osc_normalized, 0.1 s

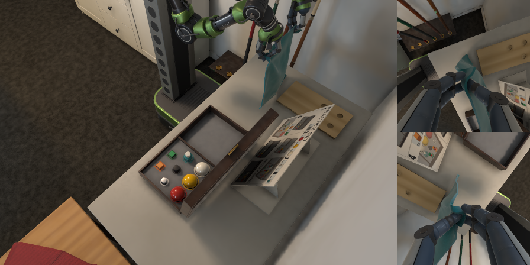R 565 -96 298, 0 0 -100, -81 -58 0, 0, tips 0 -12 144, 12 4 147, -12 3 147. L 559 129 295, 5 -1 -100, 91 -42 5, 0, tips 0 7 145, 12 -5 147, -12 -4 146. Base. Camera 946 -882 1120, -36 36 -86, 74 68 -3

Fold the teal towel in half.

[-0.100, 0.001, -0.060, 0.000, 0.000, 0.000, 1.00, 0.000, 0.000, 0.000, 0.000, 0.000, 0.000, 0.000, 0.000, 0.000, -0.103, 0.002, -0.061, -0.013, -0.017, 0.000, 1.00, 0.000, 0.000, 0.000, 0.000, 0.000, 0.000, 0.000, 0.000, 0.000, 0.000, 0.000, 0.000]
